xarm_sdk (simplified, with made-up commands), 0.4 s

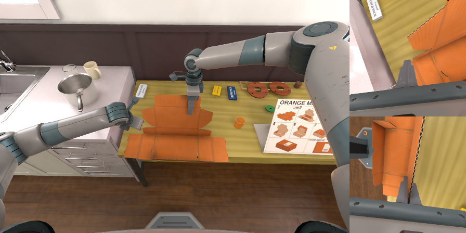R 616 -75 1002, -14 0 -99, 99 -4 -14, 3. L 592 202 920, 43 -2 -90, -33 -93 -14, 0. Base. Head 0 52. Camera 129 1 1586, 61 0 -79, 0 -100 0
right.set_servo_cartesian([616.2, -75.2, 1001.8, -172.1, 0.3, 87.5])
right.set_gripper_position(17)
left.set_servo_cartesian([591.6, 201.8, 920.5, -171.5, -24.4, -23.0])
left.set_gripper_position(0)
base.move(0.0, 0.0, 0.0)
head.move(0.0, 51.9)

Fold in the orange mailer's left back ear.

right.set_servo_cartesian([611.6, -74.7, 989.9, -171.1, -0.1, 87.8])
right.set_gripper_position(0)
left.set_servo_cartesian([629.0, 184.6, 862.3, -180.0, -31.5, -2.3])
